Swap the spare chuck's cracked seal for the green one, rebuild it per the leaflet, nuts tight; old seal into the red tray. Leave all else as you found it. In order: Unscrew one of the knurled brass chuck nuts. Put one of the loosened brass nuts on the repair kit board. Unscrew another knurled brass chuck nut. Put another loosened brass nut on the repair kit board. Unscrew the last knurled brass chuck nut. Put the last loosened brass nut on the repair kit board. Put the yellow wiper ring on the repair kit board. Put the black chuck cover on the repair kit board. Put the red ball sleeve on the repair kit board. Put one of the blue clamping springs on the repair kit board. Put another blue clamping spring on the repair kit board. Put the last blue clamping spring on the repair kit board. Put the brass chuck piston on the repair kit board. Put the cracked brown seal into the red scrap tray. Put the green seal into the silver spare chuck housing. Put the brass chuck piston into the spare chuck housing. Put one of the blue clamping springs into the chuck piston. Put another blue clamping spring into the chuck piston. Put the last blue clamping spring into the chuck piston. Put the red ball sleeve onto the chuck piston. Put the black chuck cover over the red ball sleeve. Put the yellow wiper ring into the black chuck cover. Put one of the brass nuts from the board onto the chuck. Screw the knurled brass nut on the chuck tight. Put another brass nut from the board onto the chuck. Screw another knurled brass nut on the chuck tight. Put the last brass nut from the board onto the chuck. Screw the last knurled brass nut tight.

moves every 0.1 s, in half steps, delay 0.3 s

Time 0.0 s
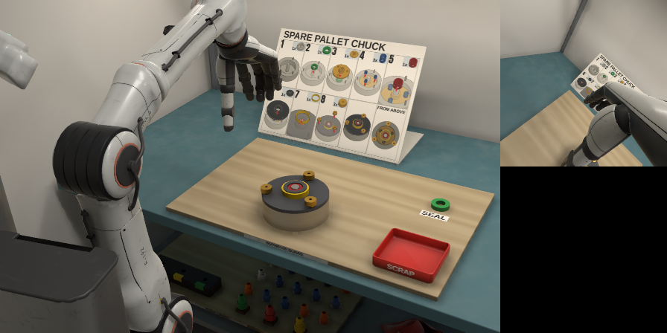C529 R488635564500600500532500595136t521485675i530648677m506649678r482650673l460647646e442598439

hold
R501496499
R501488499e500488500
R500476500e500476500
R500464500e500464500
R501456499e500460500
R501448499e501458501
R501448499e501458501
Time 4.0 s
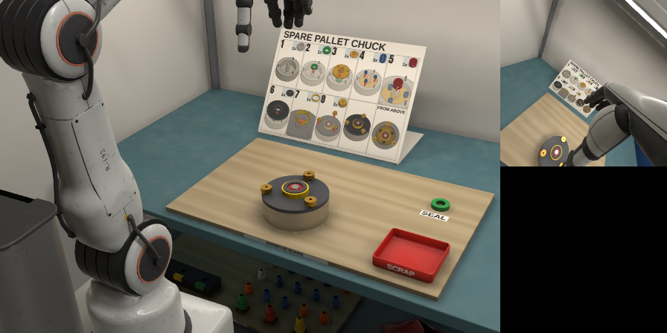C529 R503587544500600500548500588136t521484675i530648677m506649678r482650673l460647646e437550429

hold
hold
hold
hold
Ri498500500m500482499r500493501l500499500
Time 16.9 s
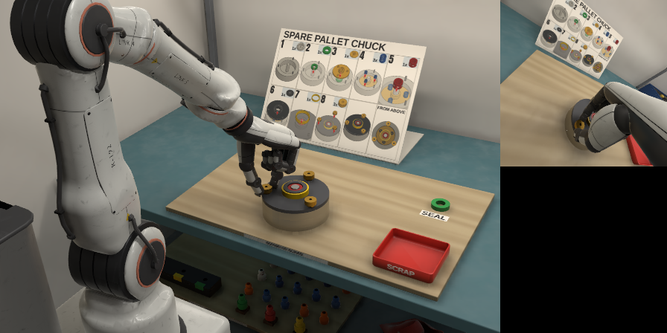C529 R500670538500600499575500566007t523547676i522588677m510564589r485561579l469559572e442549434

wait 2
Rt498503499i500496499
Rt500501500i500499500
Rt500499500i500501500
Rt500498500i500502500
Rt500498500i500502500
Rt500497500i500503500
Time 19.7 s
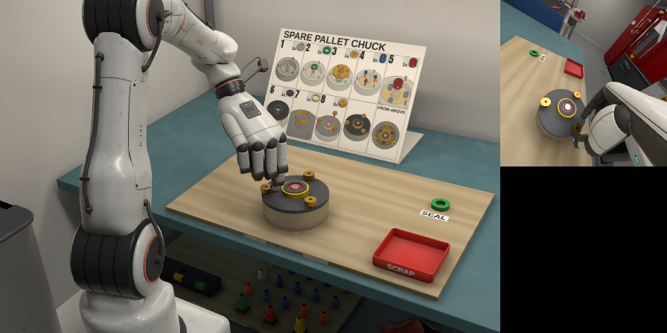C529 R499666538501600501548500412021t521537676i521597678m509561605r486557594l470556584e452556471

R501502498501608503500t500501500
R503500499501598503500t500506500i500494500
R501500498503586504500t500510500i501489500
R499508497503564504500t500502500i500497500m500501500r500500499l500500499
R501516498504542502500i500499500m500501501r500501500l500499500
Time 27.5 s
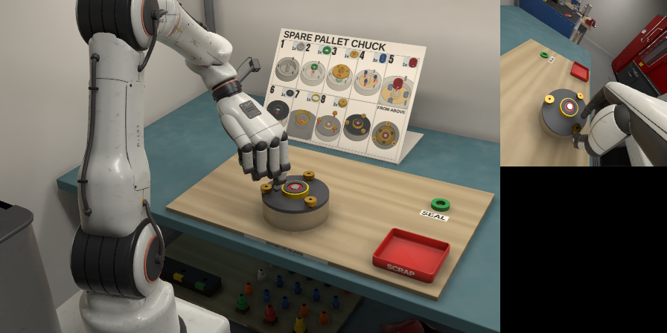C529 R499666538501600501558500419022t521536676i522598678m509561605r486557594l470555584e452556471

R501500498501608503500i500499500
R501500498501600503500t500505500i500493500
R501500498501588503500t500511500i500488500
R499506497503566504500t500502500i500497499
R501516498504544502500i500498500
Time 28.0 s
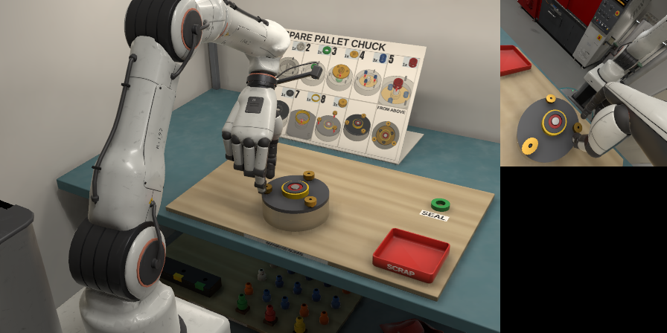C529 R499666538502600500460500408022t521536676i522597678m509561605r486557594l470555584e465565484

R501516498504524502500t500501500i500497500
R499512497t500503500i500497500
Rt500504500i500496500
Rt500504500i500499500
R501498498502496501500t500501500i500498500
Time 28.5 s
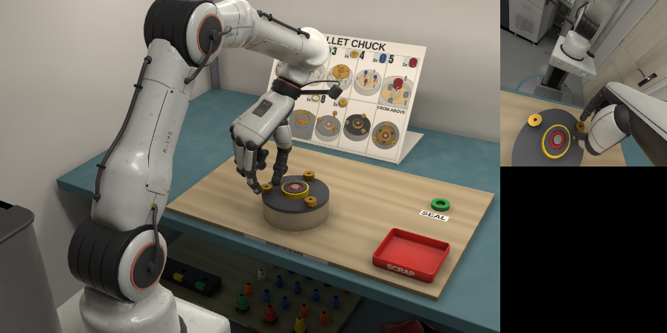C529 R500669538501600499418500443013t521541676i522589678m509562605r486557594l470555584e472566482

R501500498500488500500t500504499i501494498m500500497r500500497l500500498
R498500499500476500500t500507498i501491497m500499495r500500496l501501496
R498498499500464500500r500500496
R499498497500452500500t500508498i501491498m500500495r500500496l501501496
R499498497500440500500m500500495r500500496l501501497
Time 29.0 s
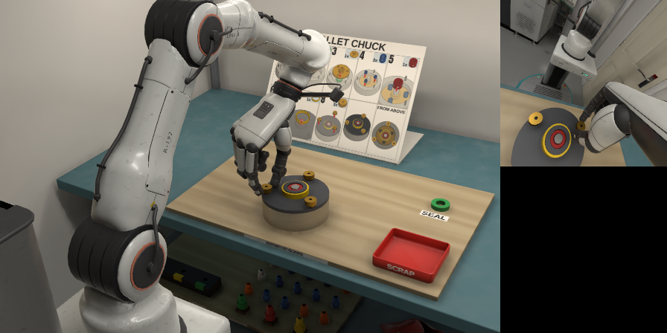C529 R500670538500600500420500440008t521545676i522587678m509562604r486557593l470555584e472567482

R498498499499434497500r500501496l500501497
R498498499499432497500m500500496r500501496l500501497
R499498497498428499500m500500496r500501496l500501497
R497498496498428499500
R497498496498430499500m500501496r499501497l500501497
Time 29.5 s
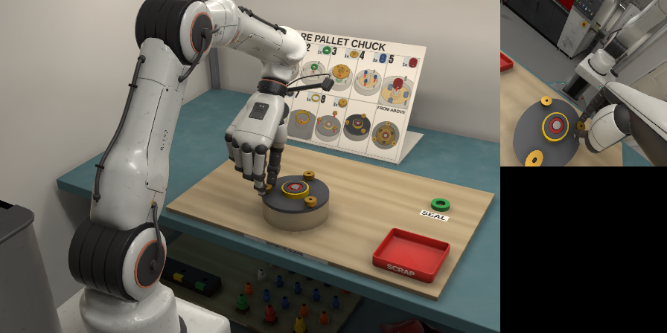C529 R499670538500600501456500410007t522545676i522586678m509561597r486557586l470557578e467566484

R497498496498430499500
R499498497500430500500m500501497r499502498
R497498496501430498500m500501498r500502498
R498498495501430498500
R498498495501430498500
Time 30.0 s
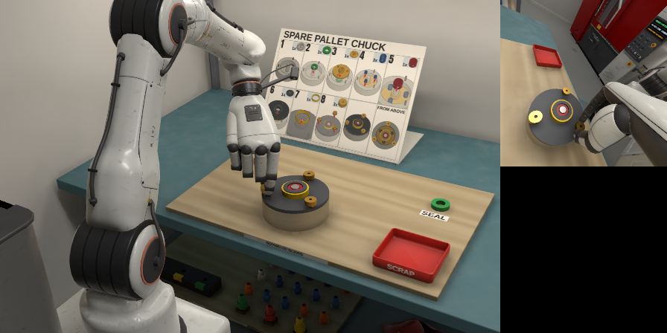C529 R500670538499600500521500402008t522544676i522585678m510563591r486559581l469559573e458562481

R498498495500432500500
R498498495498430499500
R498498495501430498500
R498498495501430498500
R499498493501432498500
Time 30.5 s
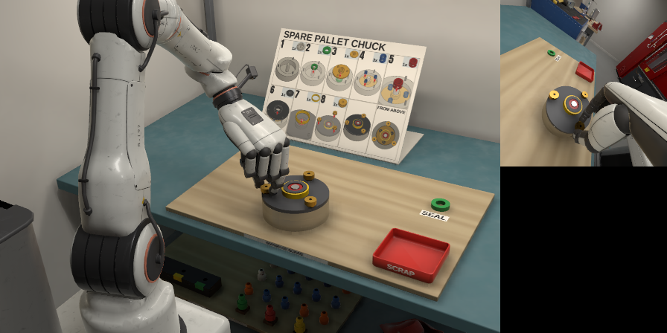C529 R500670538499600500576501435009t523544677i522585678m510564589r486560580l469559572e450555468

R499498493500430500500
R499498493502430501500
R501498494502430501500
R499498493503432499500t497509498r499501499
R499498493503432499500
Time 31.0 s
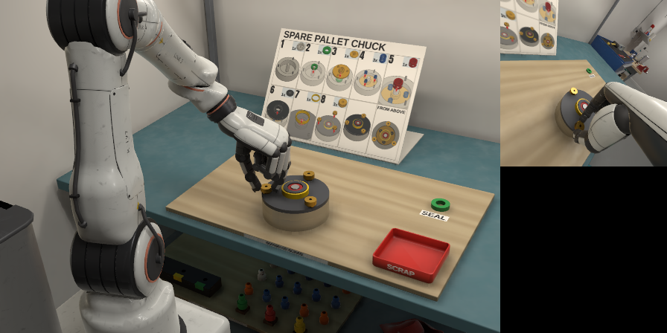C529 R500670538500600499600500496009t523544677i522585678m510564589r486560580l469559572e446550450

R501498494502442501500
R501500494502452501500
R501500494502464501500
R501500494502476501500t496507498
R503500495502486501500
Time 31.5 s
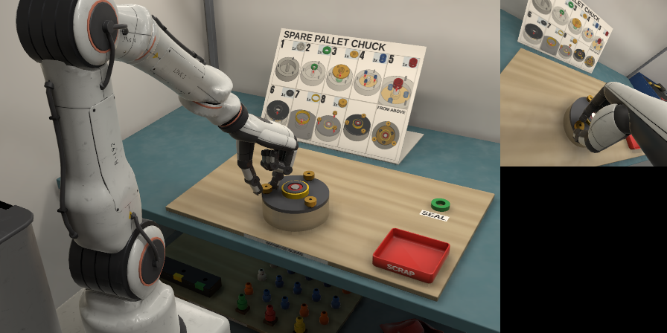C529 R500669538500600499584501555008t524545677i522586678m510564589r485561579l469559572e442549436

hold
hold
R501498498500500500500
hold
hold
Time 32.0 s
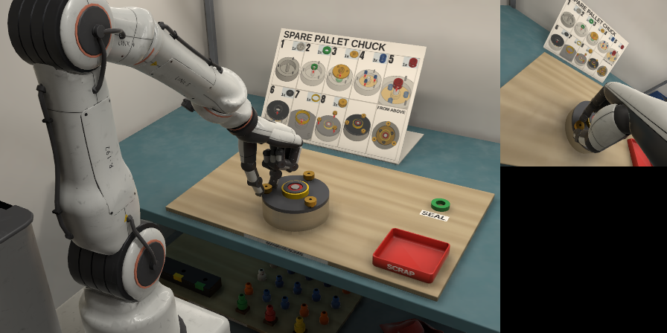C529 R500669538500600500570500571008t523546676i522586678m510564589r485561579l469559572e441549434

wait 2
Rt499504499i501495499
R501500494t500501500i500499500
R502500492500502500500t500499500i500501500
Rt500498500i500501500
Rt500497500i500502500r501500500l499500500
Rt500497500i500502500
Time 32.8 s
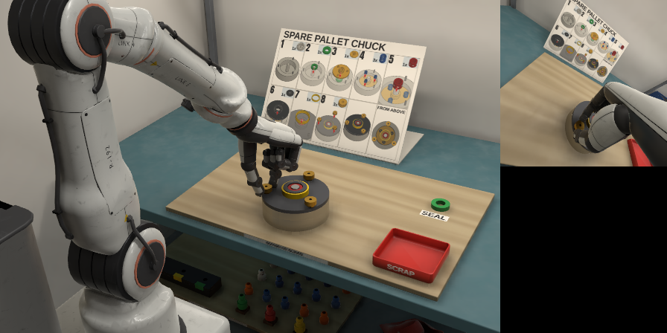C529 R500669538500600500570500571009t522545677i522587679m510564589r485561579l469559572e441549434

Rt500492500i499509499m500499506r500500504l500498503
Rt499494500i499508499r500498505l501499504
Rm499499511r500497510l502498508
Ri500501500l501499505
R500494500500506500500m499501506r499500505
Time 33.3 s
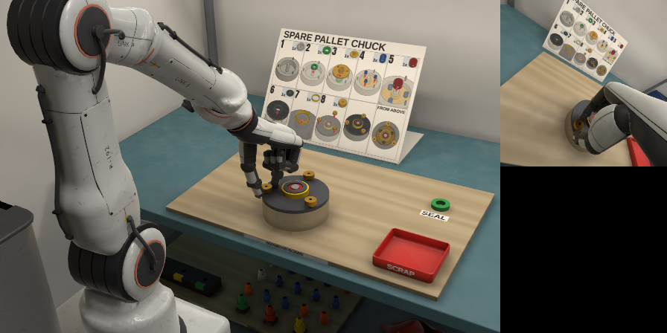C529 R500669537500600500571500571016t522540677i522592679m510563590r486561580l468559573e441549433

R501484498500520500500m500500503r500500503l500500502
R499482497500536500500m500500503r500500503l501500502
R499486497500552500500m500500503l501500502
R500492500500564500500m500500503r500499502l501500502
R499496502498580499500
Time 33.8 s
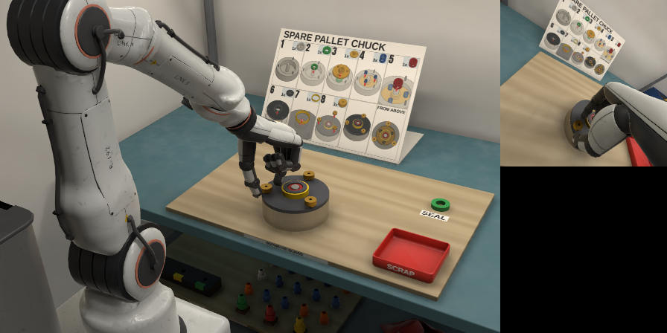C529 R500668537500600500575500566023t521536677i522598678m509562602r486558591l469557581e441549433

R500500500498590499500r500500501l500499502
R499502502498600499500
R497502501497606501500
R497502501496610503500
R498502499496610503500
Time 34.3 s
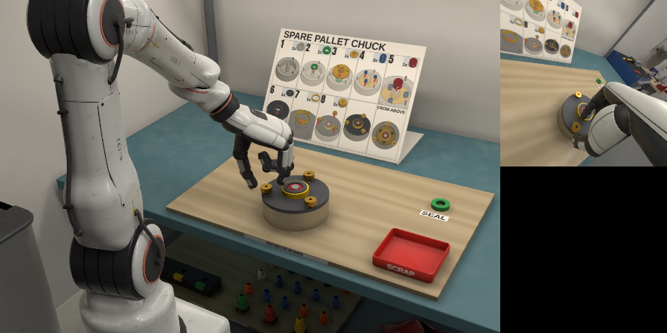C529 R500666537500600501600500506022t521536677i522597678m509562605r486557594l470556584e445549443

R500504500496612503500
R500504500496610503500
R500504500499612502500
R498502499499612502500
R498502499500610504500
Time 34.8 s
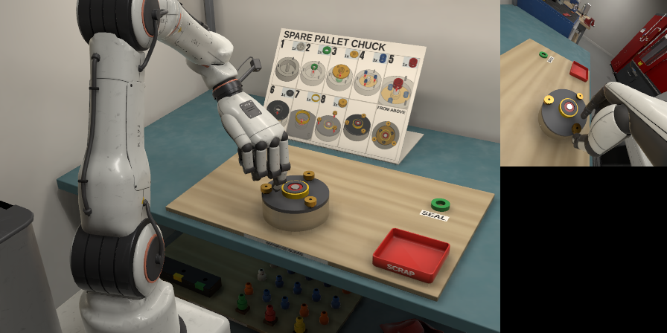C529 R500666538501600501557500418022t521536677i522597678m509562605r486557594l469555584e452556471

R500502500501608503500t500502500i500498500
R503500499501598503500t500508500i500493500
R502498496503584504500i500492500
R502506496504562502500t500504499i500496499m500500499r500500499l501500499
R501516498504542502500t500500499i500499500m500500501r499500500l501500500
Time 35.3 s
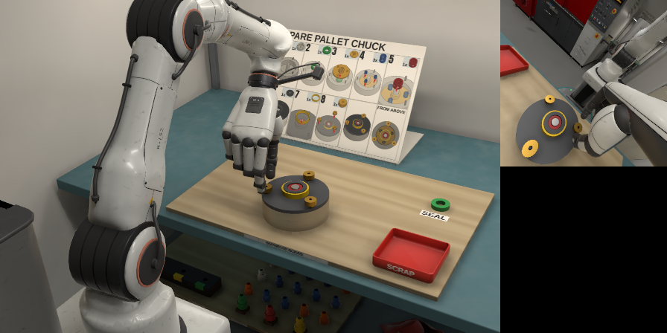C529 R499666538502600499457500410022t521536677i522597678m509562605r486557594l469555585e466566484

R498518499504524502500t500503500i500496500
R499512497t500502501i500497501m500500501
Rt500503501i500495500
R499500497502498501500t500500499i500498500
R499500497502494501500t500504498i500495498m500500498r500500498l500500499
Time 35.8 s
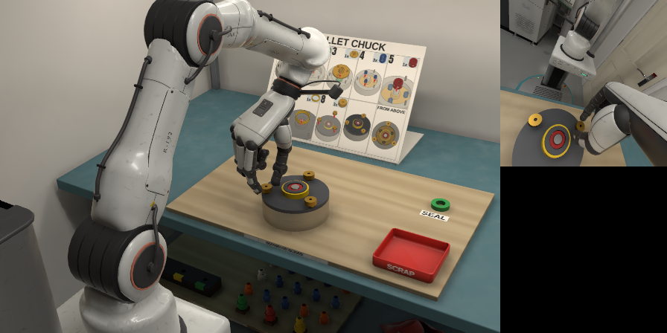C529 R500669538501600499418500443011t521543676i522590678m509562606r486557594l470555584e472566482

R501500498500486500500t500508497i501491497m500499495r501500496l501500496
R501498498500474500500
R498498499500464500500m500500495r500500496l501501496
R498498499500452500500m500500495r500500496l501501496
R499498497500440500500r500500496
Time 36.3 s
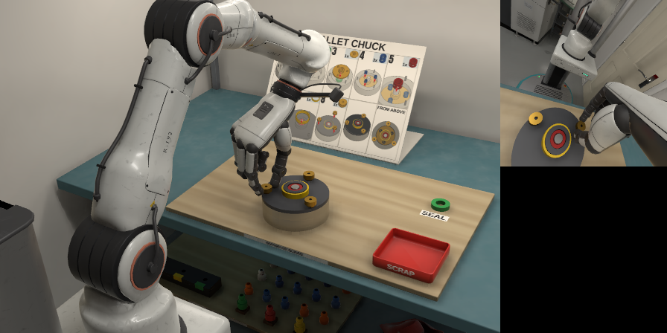C529 R500670538500600500420500439008t521545676i522587678m509562604r486557592l470556583e472566482

R499498497498434499500m500500496r500501496l500501497
R499496497499432497500m500500496r500501496l500501497
R499498497499430497500
R497498496498430499500i501493498m500500496r499501496l500501497
R497496496498432499500
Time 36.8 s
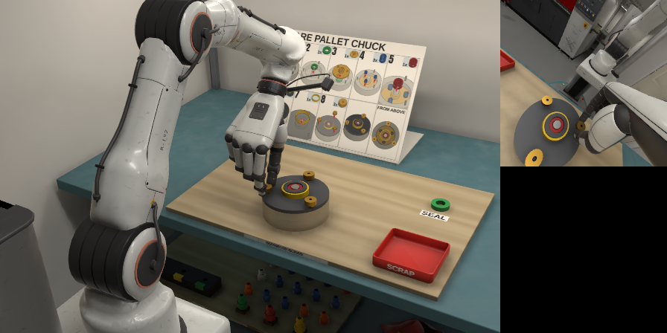C529 R500670538499600501458500409007t522545676i522586678m510561597r486557586l470557577e467566484

R497496496498430499500m500501497r499501497l500501498
R500498496499430497500t500508498m500501497r500502498l500501499
R500498496501432498500
R498496495500432500500m499502499r500502499
R498496495500430500500
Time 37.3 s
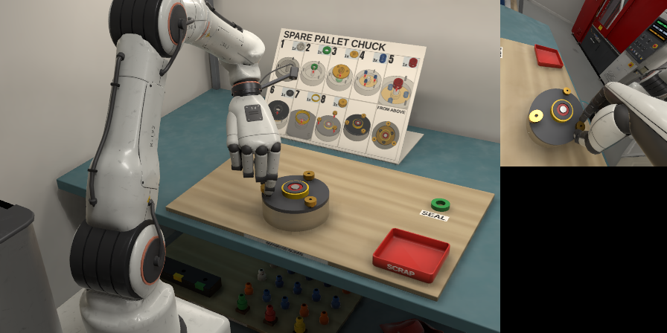C529 R500670538499600500523500403008t522544676i522586678m510562591r486558581l469559573e458561480

R500498496501432498500
R500498496501430498500
R501496494501430498500
R499496493501430498500
R501498494501432498500t497508498r499501500
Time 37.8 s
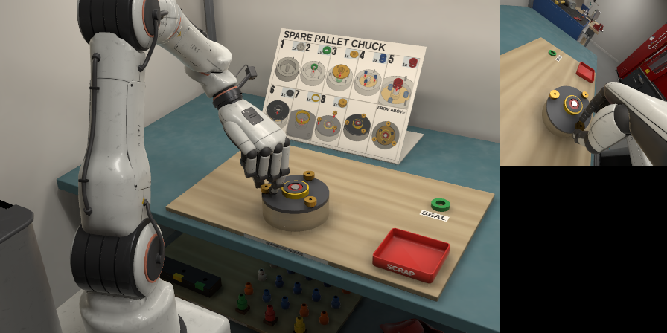C529 R500670538499600500577501436009t523544676i522585678m509564589r486560579l469559572e450555468

R501498494502432501500
R501498494502432501500
R501498494503432499500
R501498494503432499500
R501498494502436501500
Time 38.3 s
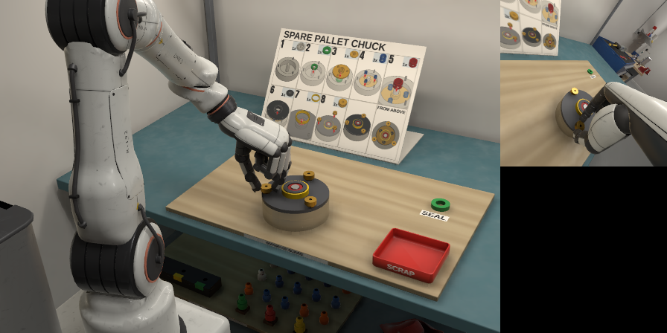C529 R500670538500600499600500498009t523544676i522585678m509564589r485561580l469559572e446550449

R501498494502442501500
R501498494502454501500
R503498495502466501500
R503498495504478502500
R502498496504488500500
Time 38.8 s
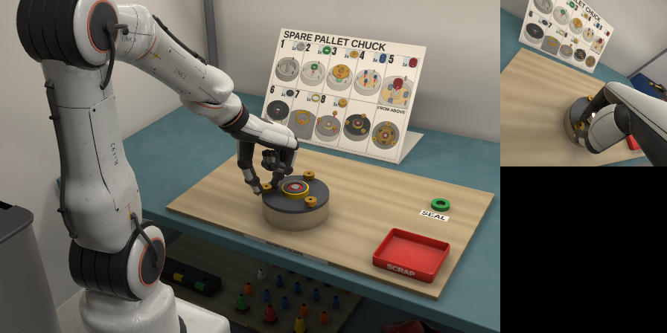C529 R500670538500600499583501556009t523545676i522586678m509564589r485561580l469559572e442549436

hold
hold
Rt500504499i501494498
Rt500502500i500498500
Rt500499500i500501500
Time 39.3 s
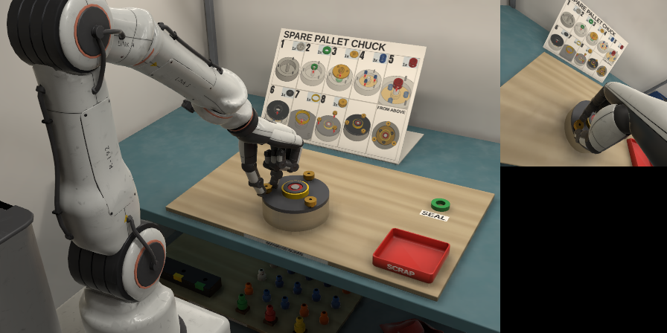C529 R500669538500600500570500571008t521546676i522587678m509564589r485561580l469559572e441549433

Rt500499500i500501500
Rt500498500i500502500
Rt500498500i499502500
Rt500495500i499505500m500500501r500500501l500500501
Rt500494500i499507500m500501505r500500504l500500504
Rt501494501m500498509r500499506l501497507
Rm500495508r500497510l501498504
R500498500500502500500m500498508l501497506
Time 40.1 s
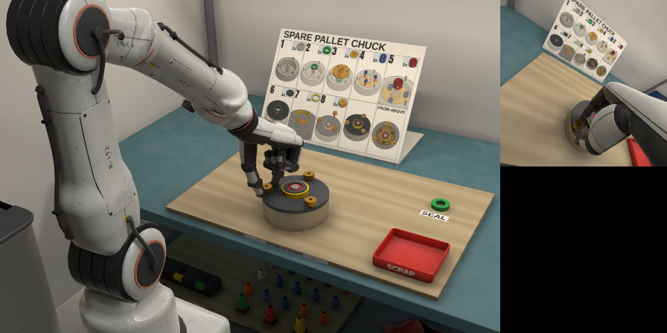C529 R500669538500600500571500571015t520541676i522592678m509564590r485561580l468559573e441549433

R498490499499512502500m500500507r500500503l501499505
R499482497499524502500m500502505r500500503l501498504
R499484497500540500500m500500503l501500503
R500490500498554499500m500500502
R500494500498568499500r500499502
